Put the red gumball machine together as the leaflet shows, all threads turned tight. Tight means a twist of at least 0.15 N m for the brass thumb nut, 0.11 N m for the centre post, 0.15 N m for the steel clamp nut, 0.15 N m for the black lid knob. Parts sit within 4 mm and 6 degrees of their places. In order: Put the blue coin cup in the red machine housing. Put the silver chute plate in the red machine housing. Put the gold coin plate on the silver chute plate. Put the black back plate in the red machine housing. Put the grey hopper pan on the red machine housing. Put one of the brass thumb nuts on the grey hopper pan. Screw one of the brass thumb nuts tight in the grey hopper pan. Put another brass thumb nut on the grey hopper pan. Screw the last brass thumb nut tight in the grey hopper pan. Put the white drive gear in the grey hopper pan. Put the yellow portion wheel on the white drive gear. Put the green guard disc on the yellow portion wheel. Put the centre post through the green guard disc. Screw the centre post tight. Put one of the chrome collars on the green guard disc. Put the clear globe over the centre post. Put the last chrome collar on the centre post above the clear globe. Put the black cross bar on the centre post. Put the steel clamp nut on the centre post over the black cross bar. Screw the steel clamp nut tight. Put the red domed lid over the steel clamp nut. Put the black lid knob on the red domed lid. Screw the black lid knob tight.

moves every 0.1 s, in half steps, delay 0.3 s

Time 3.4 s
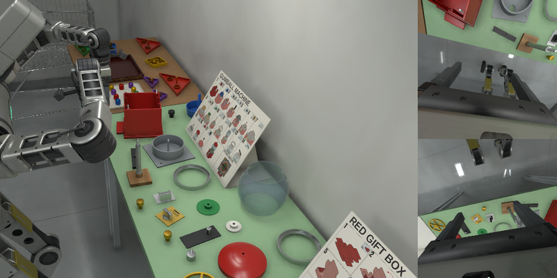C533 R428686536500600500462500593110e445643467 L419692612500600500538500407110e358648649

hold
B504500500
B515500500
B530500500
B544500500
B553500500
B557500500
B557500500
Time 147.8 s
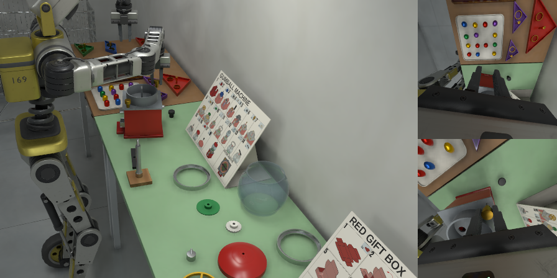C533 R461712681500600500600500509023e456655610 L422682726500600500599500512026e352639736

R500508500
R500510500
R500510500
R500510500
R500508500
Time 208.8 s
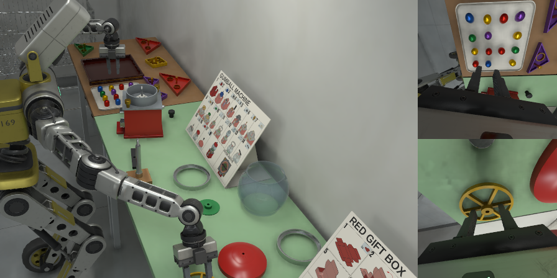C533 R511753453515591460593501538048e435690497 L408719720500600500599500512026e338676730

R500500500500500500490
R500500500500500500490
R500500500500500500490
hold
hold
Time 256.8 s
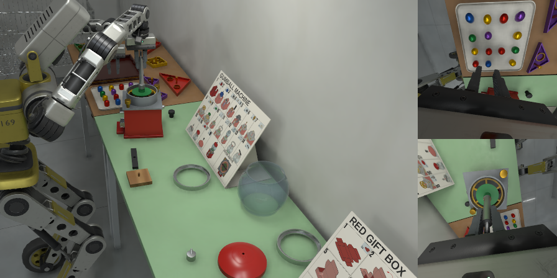C533 R447685664500600500402500482017e425639595 L408719720500600500599500512026e338676730

R502500500500500500510
R502500500500500500509
hold
hold
R500500500500482500500
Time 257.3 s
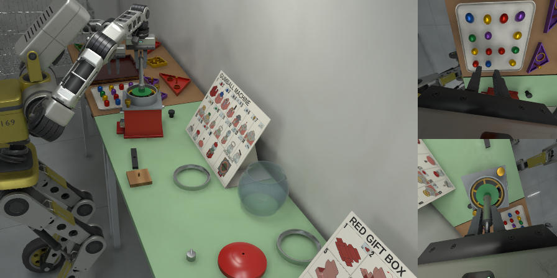C533 R447685664500600500401500485027e425639595 L408719720500600500599500512026e338676730

R500500500500438500500
R500500500500404500500
R500500500500390500500
R500500500500388498500e510506498
R500500500500388498500
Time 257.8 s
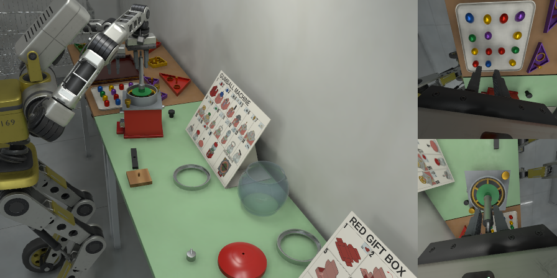C533 R447685664500600500416500446026e427640595 L408719720500600500599500512026e338676730

R498500500500388500500
R500500500500388500500
R500500500500388500500
R500500500500388500500
R500502500500388500500
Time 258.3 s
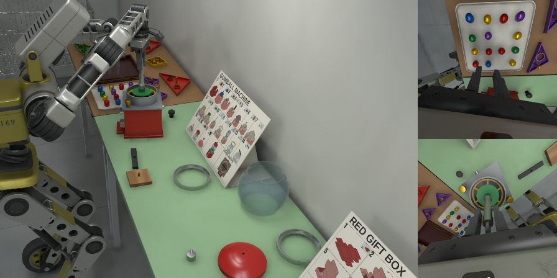C533 R447685664500600500506500400026e430643594 L408719720500600500599500512026e338676730

R500500500500388500500
R500500500500388500500e506506499
R500500500502388500500
R500500500502386500500
R500500500500386500500
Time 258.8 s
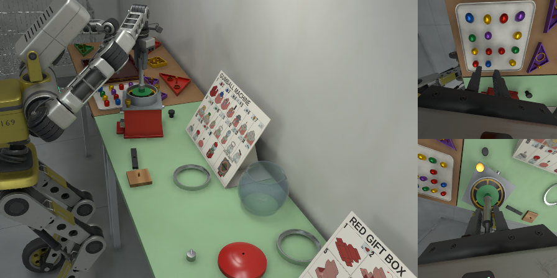C533 R447685664500600500590500456026e433646594 L408719720500600500599500512026e338676730

R500500500500388498500
R500502500500388498500
R500500500500388500500
R500500500500388500500
R500500500500388500500
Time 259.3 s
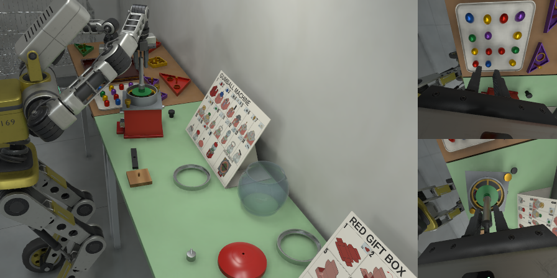C533 R447685663500600501581500558026e436649594 L408719720500600500599500512026e338676730

R500500500500388500500
R500500500500388500500
R500500500500388500500e498502502
R500500500500406500500
R500500500500448500500
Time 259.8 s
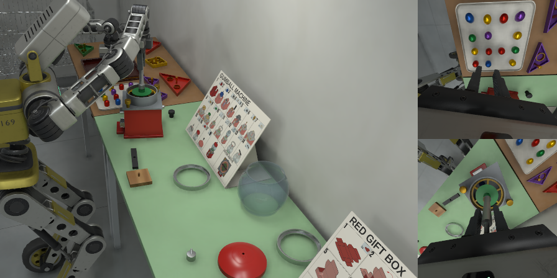C533 R447685663499600500489499599026e438652595 L408719720500600500599500512026e338676730

hold
hold
R500500500500500500474
hold
hold
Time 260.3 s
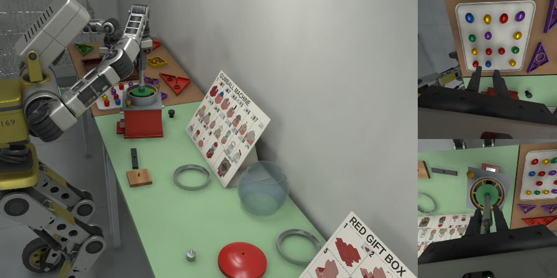C533 R447685663499600500448499585026e438652595 L408719720500600500599500512026e338676730

hold
R500500500500504500500
R500500500500540500500
R500500500500584500500
R500500500500606500500
R500500500498610500500
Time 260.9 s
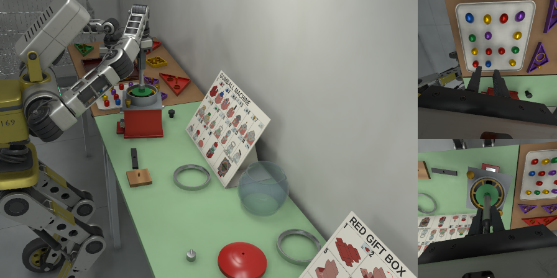C533 R447685663499600500452500588017e437652595 L408719720500600500599500512026e338676730

R498500502498612500500
R498500502498614500500
R498500502498612500500
R500500502498612500500
R500500502498612500500
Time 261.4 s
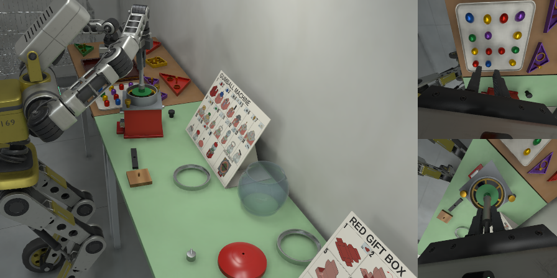C533 R447685663499600500548500588017e436650595 L408719720500600500599500512026e338676730

R500500502498612500500e486486503
R501500504498614502500
R501500504498614502500
R501500504498612502500
R501500504498612502500
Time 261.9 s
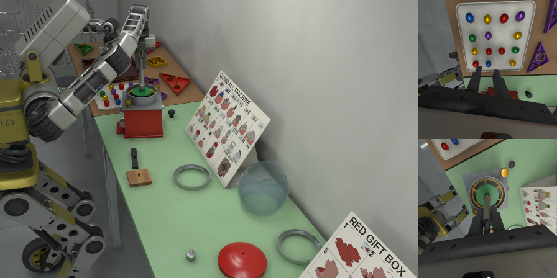C533 R447685663500600501600500501017e434647594 L408719720500600500599500512026e338677730

R503500504498612502500
R503500504498612502500
R503500504498614502500e486488503
R503500504500614502500
R503500504500612502500
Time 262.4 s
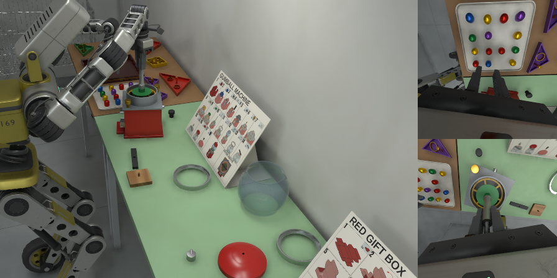C533 R447685663500600500550500413017e432644594 L408719720500600500599500512026e338676730

R502500502500612502500
R502500502500614502500
R502500502500614502500
R502500502500612502500e481490506
R502500500500608502500
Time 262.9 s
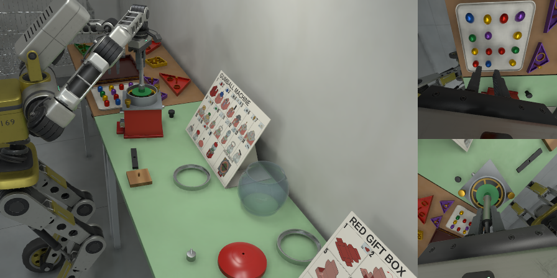C533 R447686663500600500448500415017e429641594 L408719720500600500599500512026e338676730

R502500500500574502500
R502500500500530502500
hold
hold
R502500500500500500510
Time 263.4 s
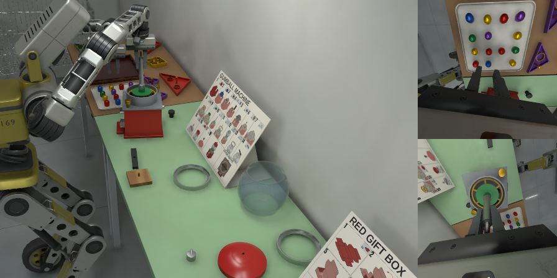C533 R447686664500600501401500484017e425639595 L408719720500600500599500512026e338676730

R502500500500500500509
hold
hold
R498500500500482502500
R500500500500438500500
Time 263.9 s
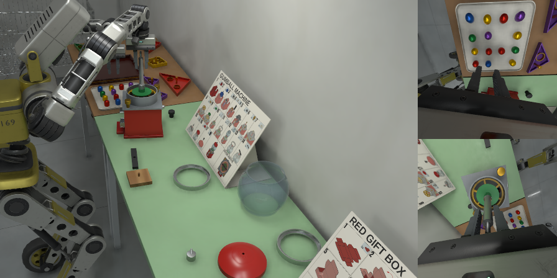C533 R447686664500600501401500485026e425639595 L408719720500600500599500512026e338676730

R500500500500402500500
R500500500500390500500
R500500500500388500500
R500500500500388498500
R500500500502388498500
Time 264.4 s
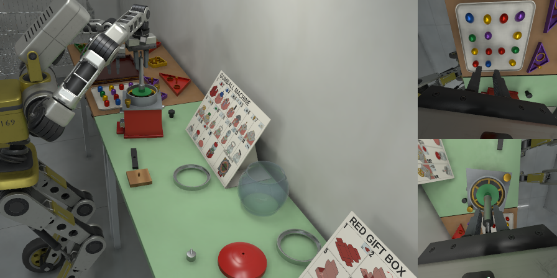C533 R447686664499600500422499438026e428641595 L408719720500600500599500512026e338676730

R500500500502388500500e509506496
R500500500500388500500
R498502500500388498500
R500500500500388500500
R502500500500388500500
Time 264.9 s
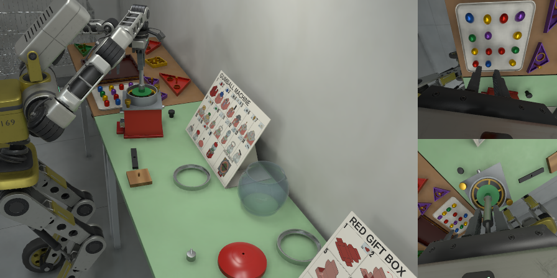C533 R447685663500600501516501401026e431644594 L408719720500600500599500512026e338676730

R500500500502388500500
R500500500502388500500
R500500500500388498500
R500500500500388498500
R500500500500386500500e506506499
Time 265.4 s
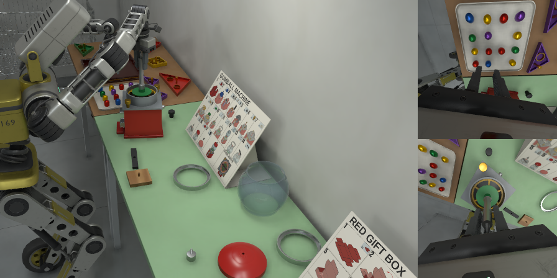C533 R447685664500600501594501466026e435647594 L408719720500600500599500512026e338676730

R500500500500386500500
R500500500502388500500
R500502500502388500500
R500500500500388498500
R498500502500388498500
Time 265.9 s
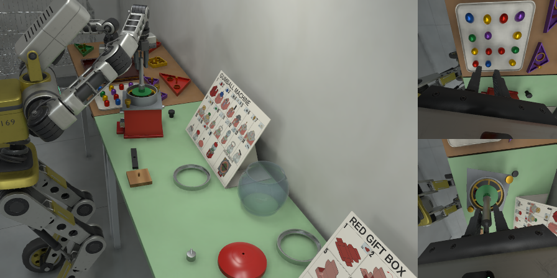C533 R447685664500600501575500566026e437650594 L408719720500600500599500512026e338676730

R498500500500388500500
R500500500500388500500
R502500500500406500500
R500500500500448500500
hold
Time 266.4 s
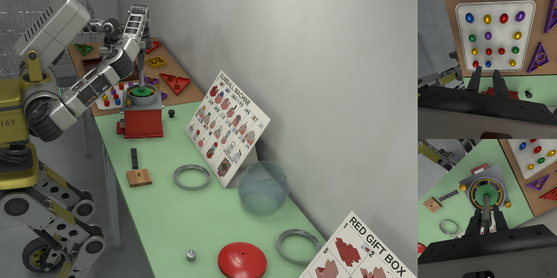C533 R447685664499600501479499598026e438653595 L408719720500600500599500512026e338676730

hold
R500500500500500500474
hold
hold
hold
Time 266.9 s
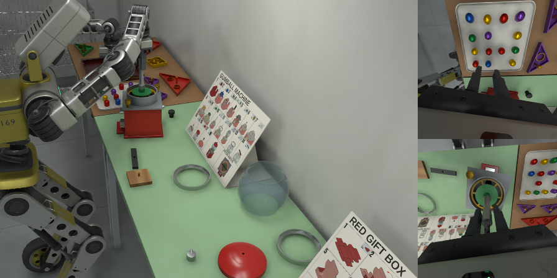C533 R447685664499600501448499585024e438653595 L408719720500600500599500512026e338676730

R500500500502504500500
R500500500502540500500
R500500502500584500500e493490497
R498500502500606502500
R498500502500610502500
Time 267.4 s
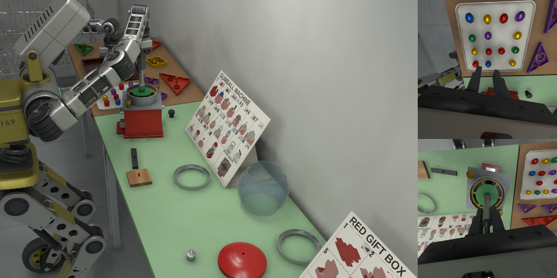C533 R447685663499600500452499588017e438653595 L408719720500600500599500512026e338676730

R498500502500612502500
R498500502500612502500
R498500502500612502500
R498500502500612502500
R499500504500612502500e490486500
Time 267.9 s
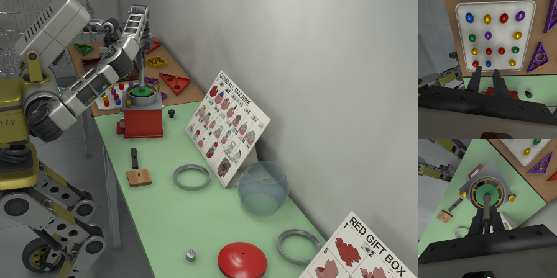C533 R447686663500600500548500588017e437650595 L408719720500600500599500512026e338676730

R499500504500612502500
R501500504500614502500
R501500504501614504500
R501500504501612504500
R501500504501612504500
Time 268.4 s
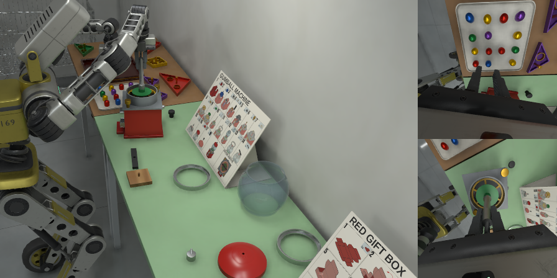C533 R447686663500600500600500501017e435647594 L408719720500600500599500512026e338676730

R501500504501612504500
R503500504501612504500e486488503
R503500504501614504500
R503500504501614504500
R503500504501612504500
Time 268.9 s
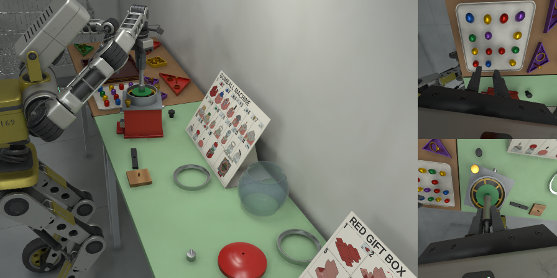C533 R447686663500600500550500413017e432644594 L408719720500600500599500512026e338676730

R503500504501612504500
R502500502500614502500
R502500502500614502500
R502500502500612502500e482486502
R502500502500608502500
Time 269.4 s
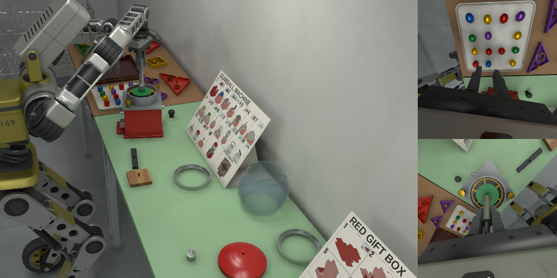C533 R447686664499600500448500415017e429641594 L408719720500600500599500512026e338676730

R502500500500574502500
R502500500500530502500
hold
hold
R502500500500500502510
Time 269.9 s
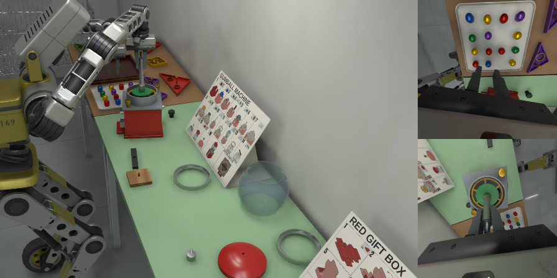C533 R447686664500600501401500484017e425639595 L408719720500600500599500512026e338676730

R502500500500500502509
hold
hold
R498500500500482500500
R498500500500438500500
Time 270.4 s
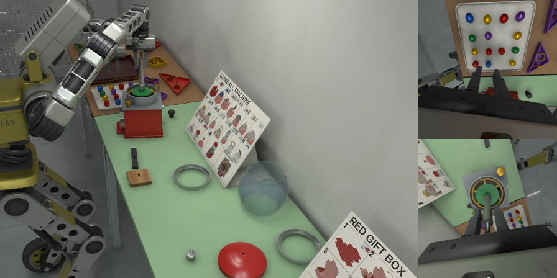C533 R447686664499600501401499485027e425639595 L408719720500600500599500512026e338676730

R500502500500402500500
R502502500502390500500
R500500500502388500500
R500500500500388498500
R500500500500388498500
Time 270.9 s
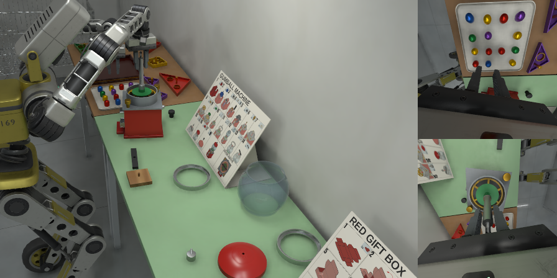C533 R447686664499600501422499438026e428641594 L408719720500600500599500512026e338676730

R500500500500388500500
R500500498500388500500e508506498
R500500500502388500500
R498498500502388500500
R500500500500388498500
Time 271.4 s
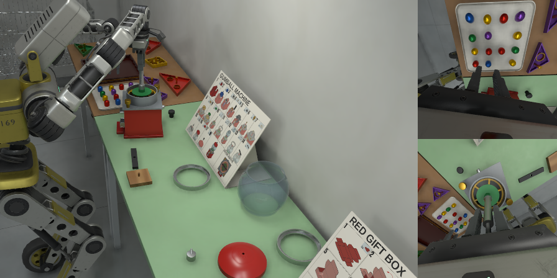C533 R447686664499600500516500401026e432644594 L408719720500600500599500512026e338676730

R502500500500388498500
R500500500500388500500
R500500500500388500500
R500500500502388500500
R500502500502388500500
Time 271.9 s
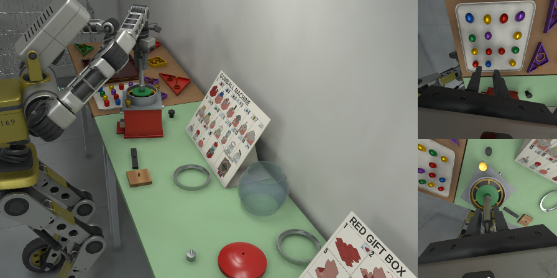C533 R447686664500600500594500466026e434647595 L408719720500600500599500512026e338676730

R502500500500388498500e504506499
R500500500500386498500
R498500502500386500500
R500500500500388500500
R500500500500388500500
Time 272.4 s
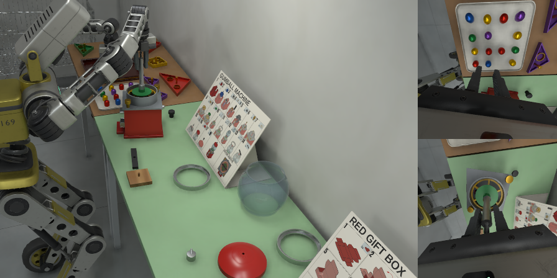C533 R448686663501600500575499566026e437650594 L408719720500600500599500512026e338676730

R500500500500388500500
R500500502502388500500
R500502500502406498500
R500500498500448498500
R500500500
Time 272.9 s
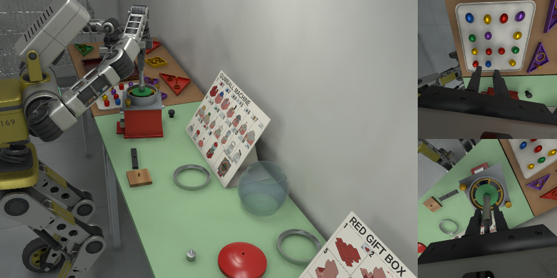C533 R447686664500600501479499598026e439653595 L408719720500600500599500512026e338676730

hold
hold
R500500500500502500474
hold
hold
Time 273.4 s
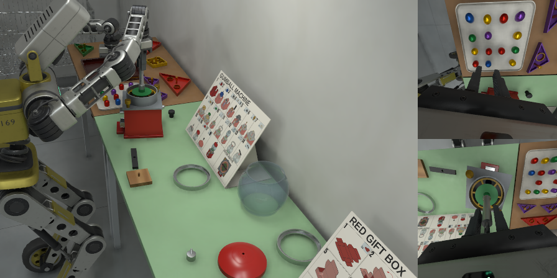C533 R447686664500600501447499585026e439653595 L408719720500600500599500512026e338676730

hold
R498500500500516502500
R498500500502558502500
R498500500502594502500e495486495
R498500502503608504500
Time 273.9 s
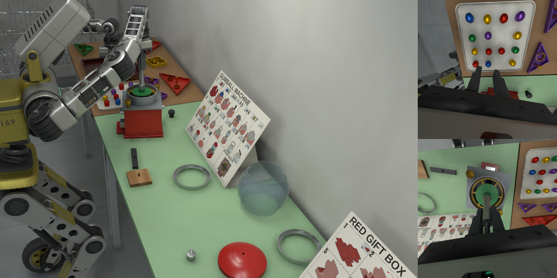C533 R447686664500600501449499586017e439653595 L408719720500600500599500512026e338676730

R498500502503610504500
R498500502503610504500
R499500504505610503500
R499500504504610501500
R499500504504610501500
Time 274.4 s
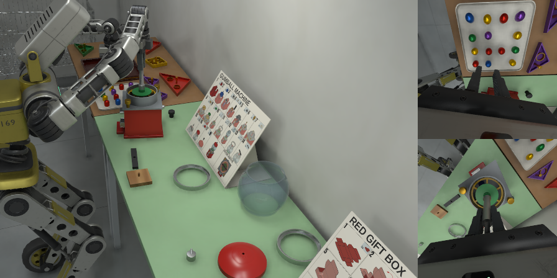C533 R447686663501600500536500593017e437650594 L408719720500600500599500512026e338676730

R501500504504610501500
R501500506504610501500e493484493
R501500506504610499500
R501500506504610499500
R503500505504610499500
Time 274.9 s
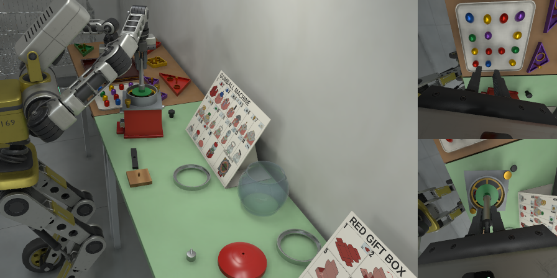C533 R447686663500600500599500516017e435648594 L408719720500600500599500512026e338676730

R503500505504610499500
R503500505502610500500
R503500504502610500500
R505500503502610500500
R505500503502612500500e484484499
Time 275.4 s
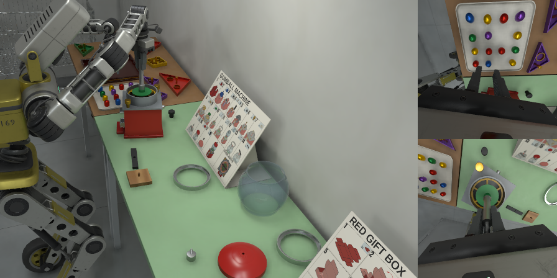C533 R447686663500600500564500423017e433645594 L408719720500600500599500512026e338676730

R505500503502612502500
R505500503502606502500
R504500501502596500500
R504500501502584500500
R504500501502574500500
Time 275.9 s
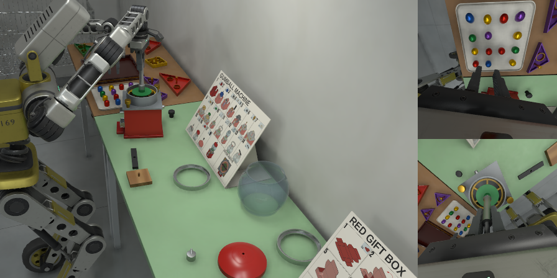C533 R447686663500600500466500406017e429641594 L408719720500600500599500512026e338676730

R502500502504568499500
R501500504502562500500
R501500504502556500500
R502500502502552500500
R502500502502542500500
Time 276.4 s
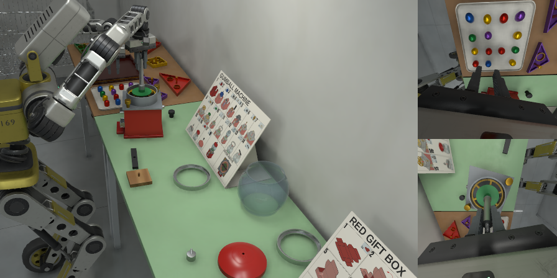C533 R447686663500600500412500452017e427640595 L408719720500600500599500512026e338676730

R502500502502522500500
R502500502500508500500
hold
hold
R502500500500502500513
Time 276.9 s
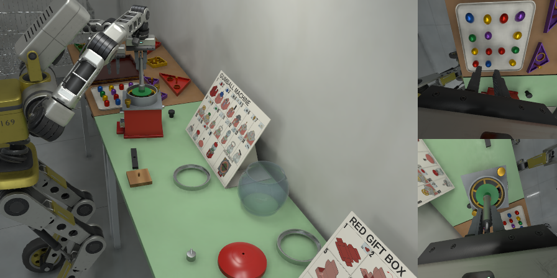C533 R447686664500600501401500484017e426639595 L408719720500600500599500512026e338676730

hold
R500500500500500500500
hold
hold
hold
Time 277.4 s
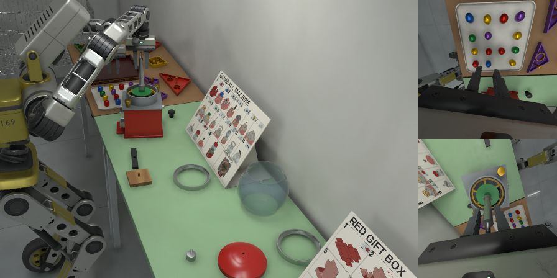C533 R447686664500600501401500485030e426639595 L408719720500600500599500512026e338676730

R500496500 L500498500
R500486500e494484501 L500486500e500488500
R500470500e494466501 L500470500e500470500
R500456500e498456500 L500456500e500458500
R500448500e498456500 L500448500e500454500
R500450500e498458500 L500450500e500454500
R500456500e498458500 L500456500e500458500
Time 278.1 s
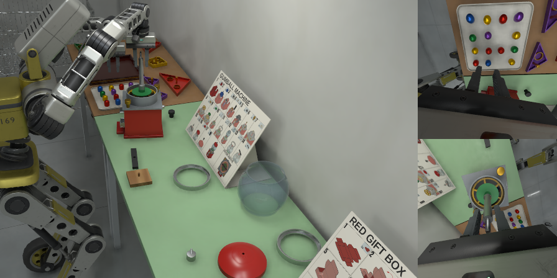C533 R447681664500600501401500485030e425633595 L408715720500600500599500512026e338671730

R500460500e500458500 L500460500e500460500
R500466500e502458498 L500466500e498460500
R500482500e504468497 L500482500e498470500
Re502488498
hold
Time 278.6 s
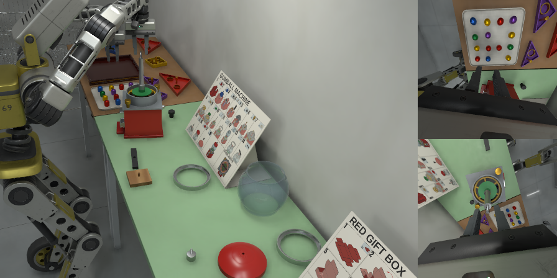C533 R447668664500600501401500484030e425621595 L408702720500600500599500512026e338659730

hold
hold
R500496498
R503484495500496498500
R509474486501490496500
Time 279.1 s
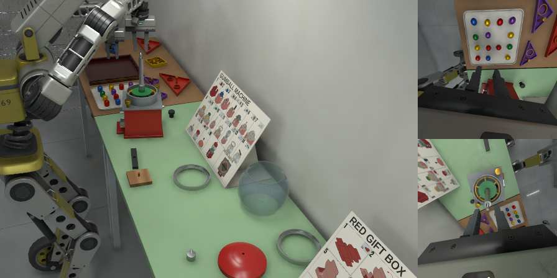C533 R447667664500600501401500485030e425620595 L408701720500600500599500512026e338657730

R521490463502476491500
R533518442502460489500
R540544433502454487500
R538564435501454485500
R537572438501456485500
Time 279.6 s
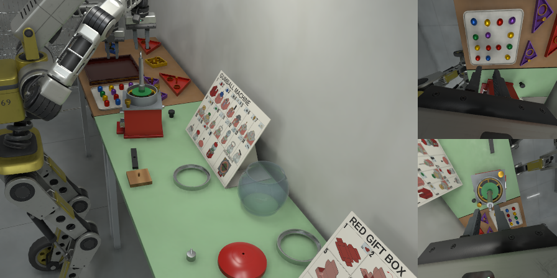C533 R451665658504600502404505471030e427615586 L408701720500600500599500512026e338657730

R536574436499456486500
R536574436497456484500
R537574438495458485500
R535574438495458485500
R536574436495458485500e535530440
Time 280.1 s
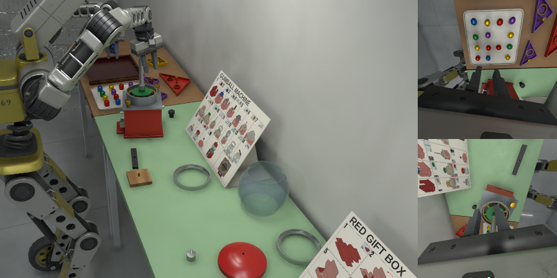C533 R461683640516598508427517434030e436614566 L408701720500600500599500512026e338657730

R536572436493458485500e544546436
R536572436493458483500e548560431
R537574438492458481500e545572428
R537574438490458482500e539582427
R537572438488460482500e530586427
